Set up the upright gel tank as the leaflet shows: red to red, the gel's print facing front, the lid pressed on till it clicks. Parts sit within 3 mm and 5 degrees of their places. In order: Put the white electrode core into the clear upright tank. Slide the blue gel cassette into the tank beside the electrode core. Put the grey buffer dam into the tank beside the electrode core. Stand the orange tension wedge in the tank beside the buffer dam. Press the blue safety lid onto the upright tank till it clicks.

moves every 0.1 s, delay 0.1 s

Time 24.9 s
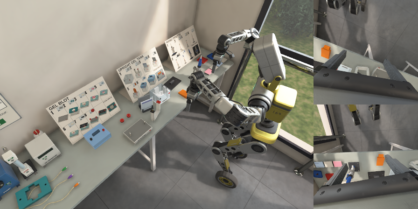C550 R607722524500600500446500416110e667679562 L555729444500600500446500416110e591678382

hold
R500498500 L500498500
R500493500e500493500 L500493500e500493500
R500486500e500485500 L500486500e500485500
R500480500e500480500 L500480500e500480500
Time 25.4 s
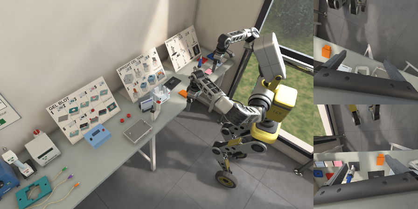C550 R607720524500600500446500416110e667678562 L554727444500600500446500416110e591677382

R500476500e500478499 L500476500e501478501
R500475500e500479499 L500475500e501478501
R500478500e500480500 L500478500e500480500
R500481500e500480500 L500481500e500480500
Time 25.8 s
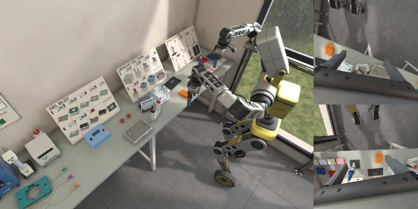C550 R607709524500600500446500416110e667669562 L555717444500600500446500416110e591667382

R500481500e500480500 L500481500e500480500
R500481500e500480500 L500480500e500480500
R500480500e500480500 L500479500e500480500
R500480500e500480500 L500481500e500481500
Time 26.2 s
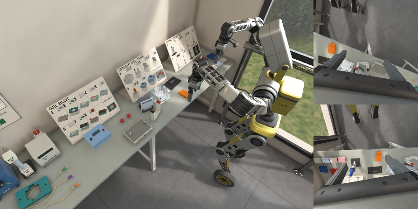C550 R607701524500600500446500416110e667660562 L554708444500600500446500416110e591658382

R500481500e500481500 L500482500e500481500
R500481500e500481500 L500482500e500481500
R500481500e500481501 L500481500e500481500
R500484500e500482501 L500484500e499482499
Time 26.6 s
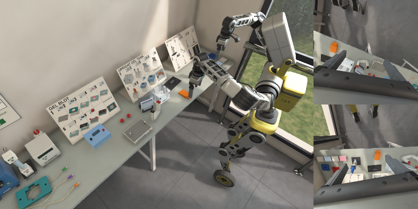C550 R607692524500600500446500416110e667652562 L554699444500600500446500416110e591650382

R500491500e500486502 L500490500e499486499
L500497500
hold
hold
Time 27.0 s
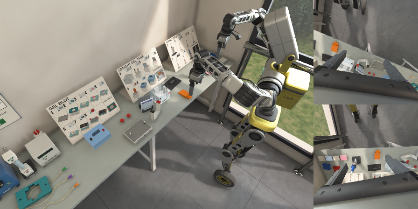C550 R607689524500600500446500416110e667646562 L555696444500600500446500416110e591644382

hold
hold
hold
L499500498
L499499493500501501500
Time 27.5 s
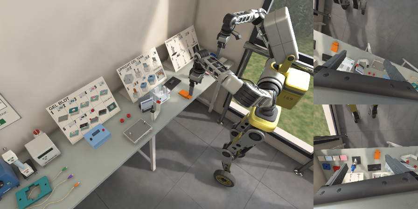C550 R607689524500600500446500416110e667646562 L554696444500600500446500416110e591644382

L498499488500502501500e505501492
L497500484499503501500e507500490
L497500480499504501500e508502487
L497501475499505501500e509505483
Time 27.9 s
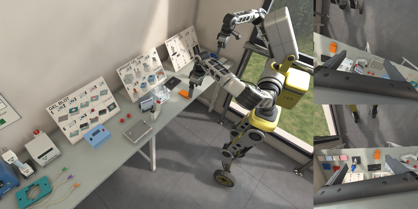C550 R607689524500600500446500416110e667646562 L553696438498600500443499418110e592645379

L498503472499506501500e511507481
L499505470500507500500e512509480
L501506469500508500500e512512479
L502509470500510500500e512515478
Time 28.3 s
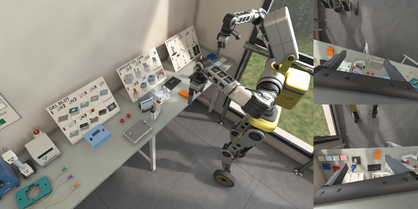C550 R607689524500600500446500416110e667646562 L553698426498600500435498424110e597648370

L504513472500512499500e511518479
L506516474500513498500e510521480
L507518478501516498500e508523482
L508520484502518498500e506525484
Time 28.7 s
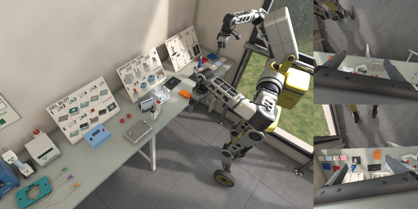C550 R607689524500600500446500416110e667646562 L555704414499600501422500437110e602656361

L509522490502520497500e503527487
L510523496502522497500e500529490
L510523501502524498500e497530493
L510522506503525499500e496527496
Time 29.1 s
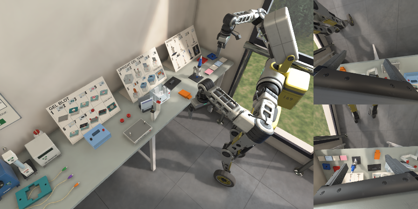C550 R607689524500600500446500416110e667646562 L559713411504600504406505465110e604669355

L509521511503527499500e492527500
L509518515502528500500e489525503
L509515518501528500500e487523506
L508513519501527501500
